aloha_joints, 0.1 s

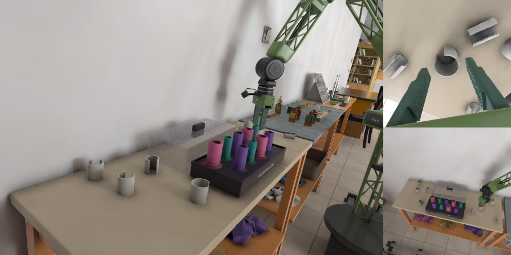R joints 9 47 107 0 26 3, 828 -124 59, 0 0 -100, -20 -98 0, 59. Torso joints 654. Base. Camera 1486 743 332, -36 -89 -29, -93 34 11
[0.159, 0.816, 1.870, -0.006, 0.458, 0.047, 0.56, 0.654, 0.000, 0.000, 0.000]

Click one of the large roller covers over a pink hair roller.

[0.159, 0.818, 1.870, -0.006, 0.456, 0.048, 0.56, 0.654, 0.000, 0.000, 0.000]
